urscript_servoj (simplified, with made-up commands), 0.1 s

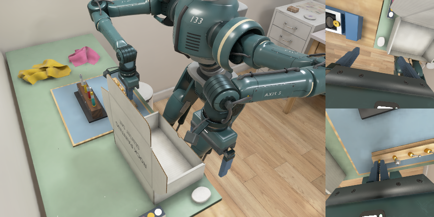R joints 86 28 -103 118 -101 79 -87, 346 -66 64, 1 0 -100, -3 -100 0, 5. L joints -2 104 9 105 105 -92 17, 365 461 249, 0 0 -100, 0 -100 0, 110. Torso joints 386. Base. Camera 699 762 801, -40 -63 -67, -85 52 2
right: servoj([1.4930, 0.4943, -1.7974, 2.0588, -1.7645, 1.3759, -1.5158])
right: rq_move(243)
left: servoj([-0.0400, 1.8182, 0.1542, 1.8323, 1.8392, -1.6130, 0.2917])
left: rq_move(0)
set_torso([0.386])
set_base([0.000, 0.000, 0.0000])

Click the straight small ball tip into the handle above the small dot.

right: servoj([1.5379, 0.5188, -1.7594, 2.0845, -1.7038, 1.4118, -1.5279])
right: rq_move(254)
set_base([0.000, 0.000, 0.0001])
